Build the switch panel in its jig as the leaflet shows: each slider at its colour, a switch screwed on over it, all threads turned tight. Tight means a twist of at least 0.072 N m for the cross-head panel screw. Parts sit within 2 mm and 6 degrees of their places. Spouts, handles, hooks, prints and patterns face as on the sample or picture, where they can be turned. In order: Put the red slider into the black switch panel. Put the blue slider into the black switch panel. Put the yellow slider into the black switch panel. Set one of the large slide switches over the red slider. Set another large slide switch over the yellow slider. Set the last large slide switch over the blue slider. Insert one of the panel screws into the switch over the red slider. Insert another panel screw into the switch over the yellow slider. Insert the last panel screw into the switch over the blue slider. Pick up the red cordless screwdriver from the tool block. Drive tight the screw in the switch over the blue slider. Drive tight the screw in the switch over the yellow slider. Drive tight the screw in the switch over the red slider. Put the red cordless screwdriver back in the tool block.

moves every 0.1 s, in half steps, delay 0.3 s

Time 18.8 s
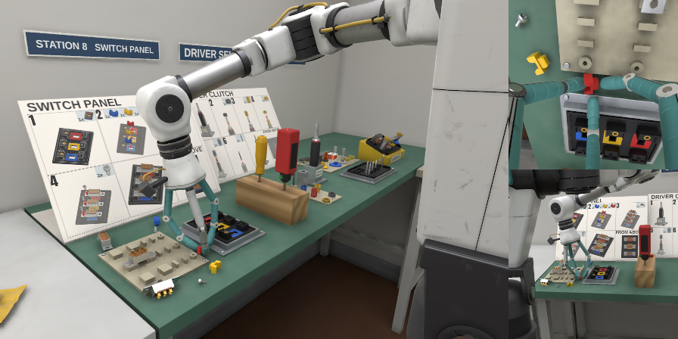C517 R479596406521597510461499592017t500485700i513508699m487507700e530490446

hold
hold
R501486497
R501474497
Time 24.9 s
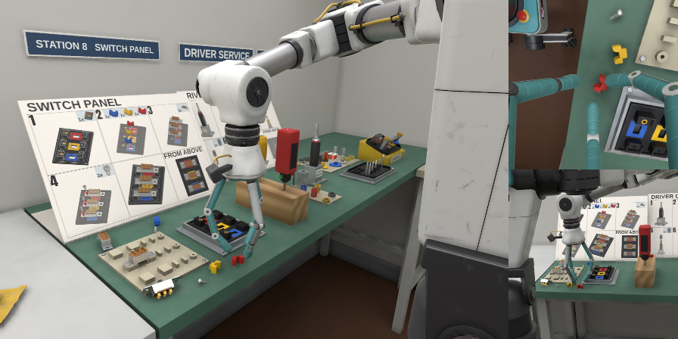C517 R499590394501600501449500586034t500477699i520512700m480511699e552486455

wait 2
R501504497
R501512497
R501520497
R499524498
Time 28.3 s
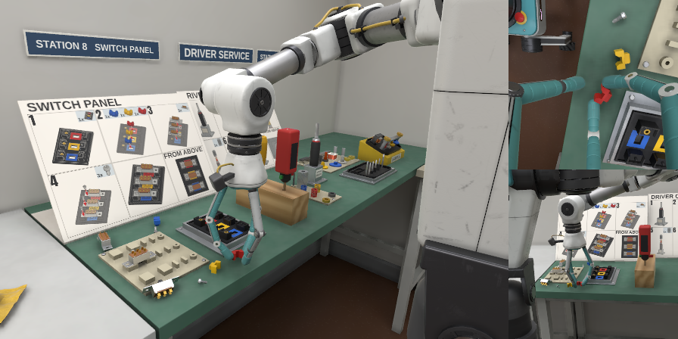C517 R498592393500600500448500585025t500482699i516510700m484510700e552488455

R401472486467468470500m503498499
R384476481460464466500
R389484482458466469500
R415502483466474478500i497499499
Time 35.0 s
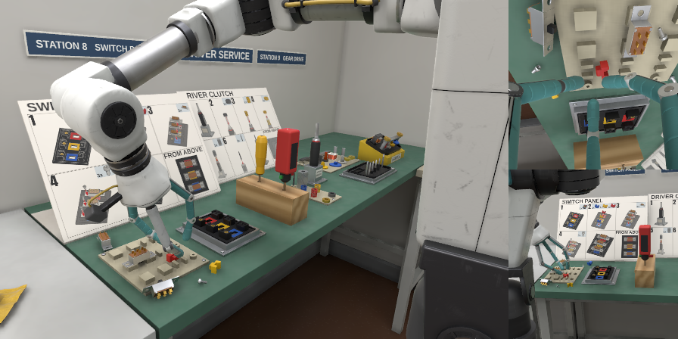C517 R469587391520588543467465588025t500481700i516509700m484510700e501479421

R497496514457462495500i501501500
R497498516449452495500
R496498518444448498500
R497500520442446500500
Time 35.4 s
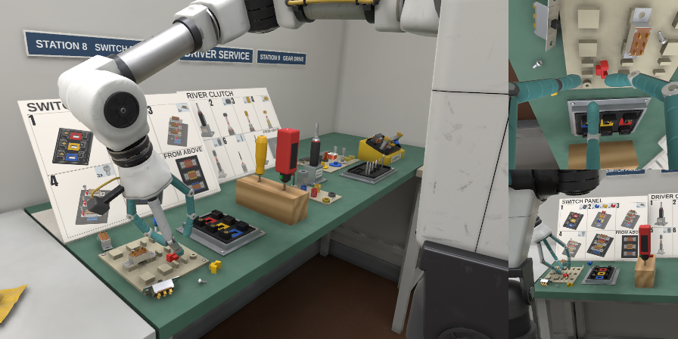C517 R468586392519591536460474588033t500477700i520511700m480512700e505478425

R494500519448450504500
R496500517458456507500
R497504510470468507500
R497508503482480504500
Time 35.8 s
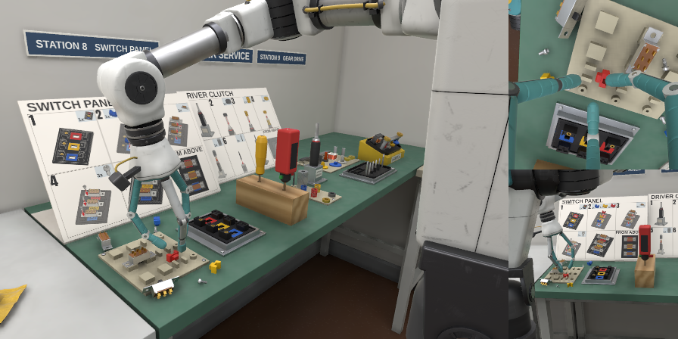C517 R468587393515598511435501576034t500477700i520512700m480512700e518481438

hold
hold
hold
R501498497500500500500
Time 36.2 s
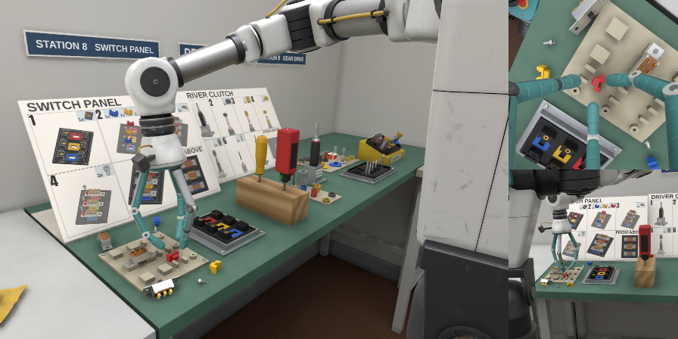C517 R467588394511599493421513560034t500477700i520512700m480512700e528486445

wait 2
R501504497
R501512497
R501520497
R501524497498500501500
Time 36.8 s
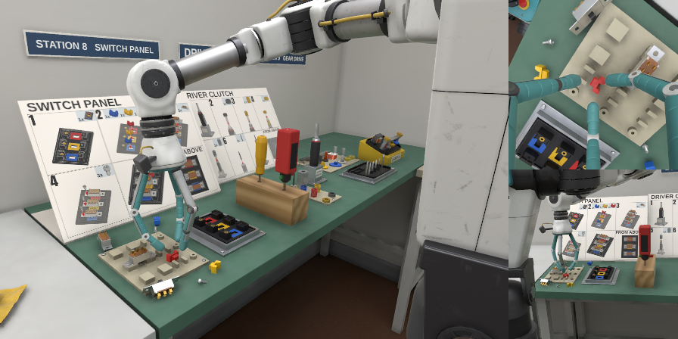C517 R466589394511599492420514558034t500477700i520512700m480512700e528486445

R501522497
R501520497
hold
hold
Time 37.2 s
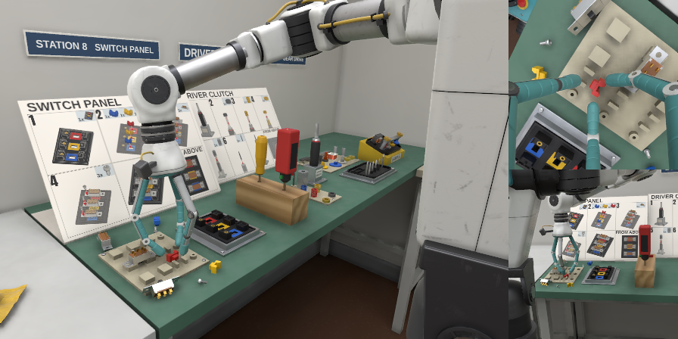C517 R467592394511599492420514558034t500477700i520512700m480512700e528488445

hold
hold
R501498497t500505500i495497500m505497500
hold
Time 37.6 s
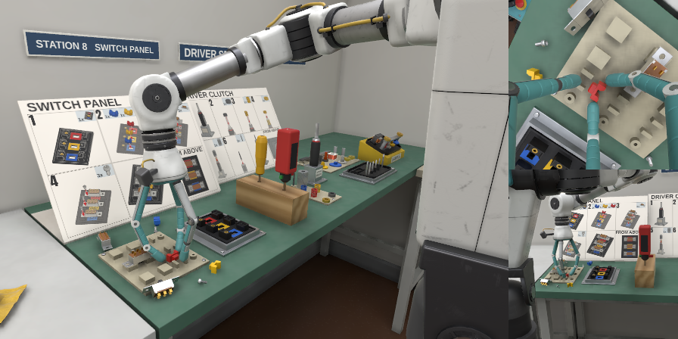C517 R467594394511599491420514558034t500477700i520512700m480512700e528490445

Rt500502499i497499499m503499499
Rt500505499i494497498m506497498
Rt500501500i498499500m501500500
hold
hold
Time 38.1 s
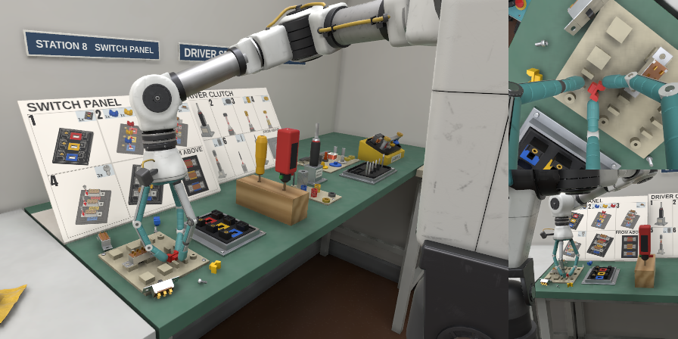C517 R467594394511599491420514558025t500481699i517510699m483509699e528490445

Rm502500500
hold
hold
R501490497m503499499
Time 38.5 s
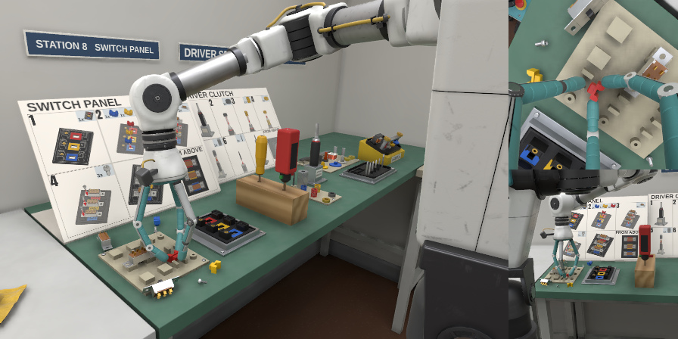C517 R467594394511599491420514558024t500482699i516509700m483509700e528490445

R501480497i498500499
R502468495503502501500
R504462492506504504500
R508470488511510511500i497501499
R511480485515514518500e514468508
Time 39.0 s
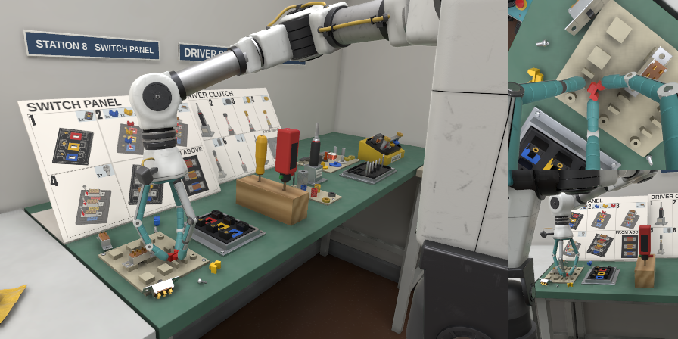C517 R467593394511599491420514558024t500482699i516509700m484509700e529489445

R511496485514514516500m503500499e508474505
R507504489511508511500
Ri497499500
hold
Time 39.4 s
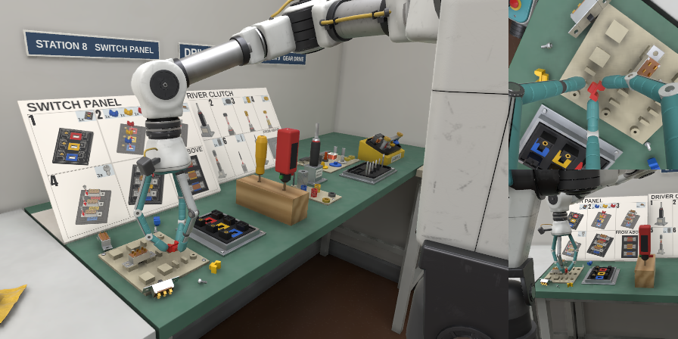C517 R467589393506600496422507562024t500482699i516510699m484509700e530485446

hold
Ri496499499
hold
hold
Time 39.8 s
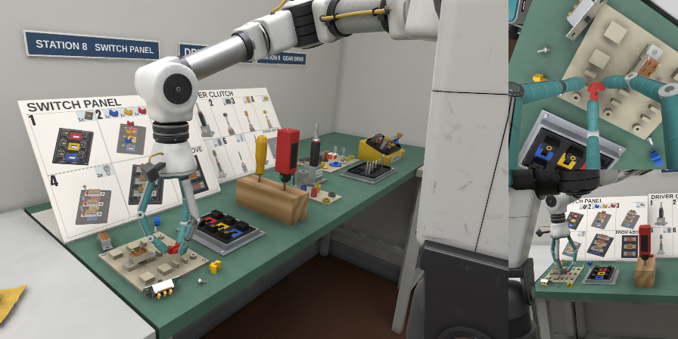C517 R468590393501600500424500565024t500482699i516510700m484509699e530483446

R501506497i496499499
R501512497i496498499m504500499
R503516497
R505514496
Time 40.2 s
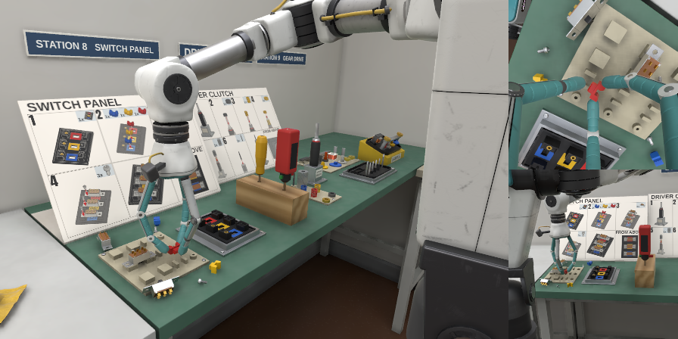C517 R468589393501600500424500565024t500482699i516510700m484509699e530483446

R508508493
R511502489
R512498487
R514498486
